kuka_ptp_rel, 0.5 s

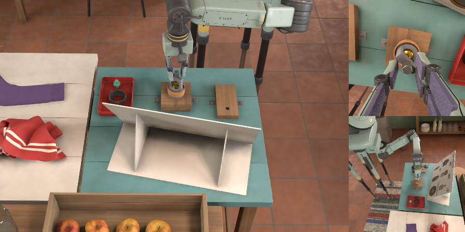R joints -12 114 77 99 64 98 -94, 577 -319 138, 0 0 -100, 5 -100 0, 27. Torso joints 546. Camera 1653 -476 1225, -63 9 -77, 12 99 1

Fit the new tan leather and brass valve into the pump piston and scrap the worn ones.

PTP_REL {A1 -0.20, A2 0.27, A3 0.87, A4 0.65, A5 -0.02, A6 -1.06, A7 -34.43}
